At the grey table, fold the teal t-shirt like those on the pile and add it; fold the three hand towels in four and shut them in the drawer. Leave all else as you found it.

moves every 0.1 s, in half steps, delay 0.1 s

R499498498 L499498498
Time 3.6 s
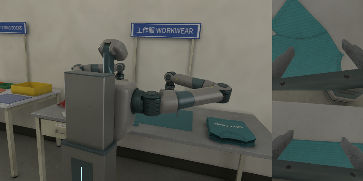C513 R560612564500600500407500537128e622556508 L469605621500600500407500537128e385549623

E509500
E533500
E567500
E599500
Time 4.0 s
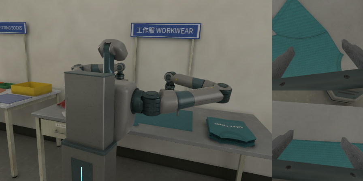C513 R560612564500600500407500537128e622556508 L470605621500600500407500537128e386549623

E621500
E628500
E619501
E595501
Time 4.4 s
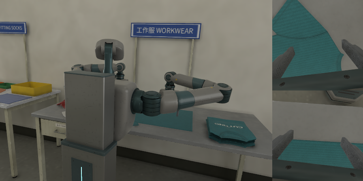C513 R560612564500600500407500537128e623556508 L470605621500600500407500537128e386549623

E560500
hold
hold
hold
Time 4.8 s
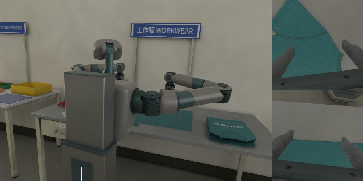C513 R560612564500600500407500537128e623556508 L470605621500600500407500537128e386549623

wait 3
E499500
E487500
E463500
E432500
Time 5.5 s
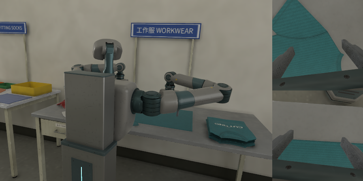C513 R560612564500600500407500537128e623556508 L470605621500600500407500537128e386549623

E401500
E374500
E356500
E347500
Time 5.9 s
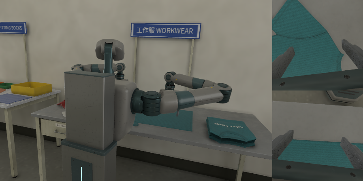C513 R560612564500600500407500537128e622556508 L470605621500600500407500537128e386549623

E349500
E362500
E383500
E413500
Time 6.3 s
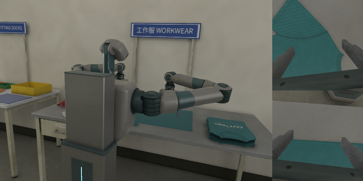C513 R560612564500600500407500537128e622556508 L470605621500600500407500537128e386549623

E447500
hold
hold
hold
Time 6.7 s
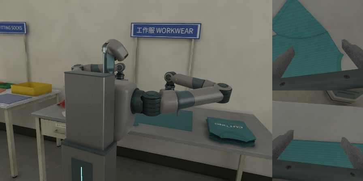C513 R560612564500600500407500537128e623556508 L470605621500600500407500537128e386549623

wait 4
L498500499
R498500499
Re501496503 Le502496501
Re501494503 Le501494503
Re501490503 Le501492503
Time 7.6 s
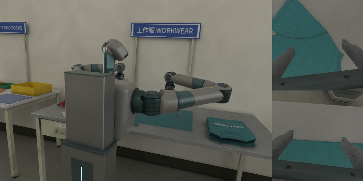C513 R560612564500600500407500537128e623556508 L470605621500600500407500537128e385549623

Re502490501 Le501492503
Re502486501 Le499488502
Re502484501 Le501486503
Re502482501 Le500484504
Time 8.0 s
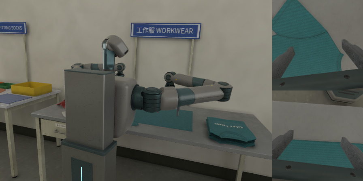C513 R560612564500600500407500537128e623553508 L469605621500600500407500537128e385546624

Re502480501 Le498484503
Re502478501 Le501482503
Re500480500 Le501482503
Re500480500 L499500497e501480503
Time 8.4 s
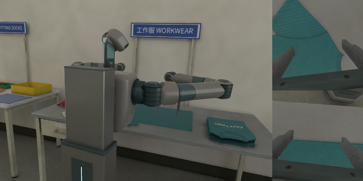C513 R560612564500600500407500537128e623550508 L469605621500600500407500537128e385543624

Re500478500 Le501480503
Re500476500 Le501478503
Re499474502 Le501478503
Re499474502 Le501478503
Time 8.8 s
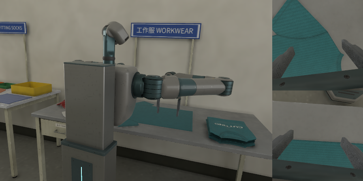C513 R560612564500600500407500537128e623545508 L470605621500600500407500537128e385539625

Re499474502 Le501476503
Re496476502 Le502478501
Re496476502 Le501480498
Re497474501 L498496499e502478501
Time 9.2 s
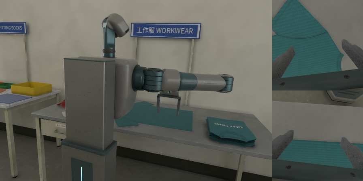C513 R560612564500600500407500537128e623541508 L470605621500600500407500537128e385535625

Re497474501 Le503476499
Re496474502 Le503476499
Re496476502 Le503478499
Re496478502 Le503482499
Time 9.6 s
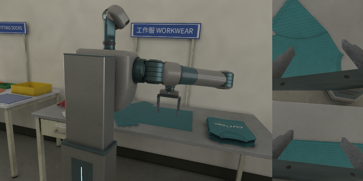C513 R560612564500600500407500537128e623536508 L470605621500600500407500537128e385531624

Re496482502 Le503484499
R498496499
Re498488503 Le503490499
Re498490503 L498496496e503492499
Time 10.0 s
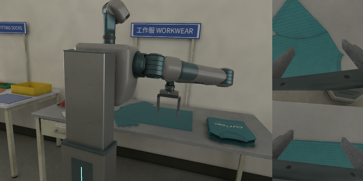C513 R560612564500600500407500537128e622534508 L469606621500600500407500537128e385529624

Le503492499
hold
hold
hold
